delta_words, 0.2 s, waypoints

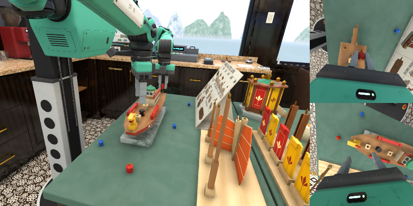R -40 201 570, 0 100 0, -26 0 97, 66. L 56 269 942, 1 100 0, 97 -1 -23, 21. Base. Camera 1200, 2 36 93, 100 -4 0

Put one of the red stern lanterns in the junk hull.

R right 0 L right 1 down 6 away 1 tipleft 1 close 21 B500500500
